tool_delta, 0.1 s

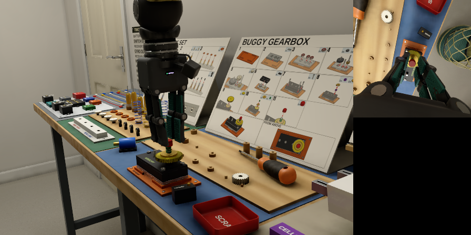R -30 191 663, 0 100 0, -87 0 -50, 23. Camera 291, -1 24 97, 100 6 0

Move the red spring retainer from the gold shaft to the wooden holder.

R501500515500500500500
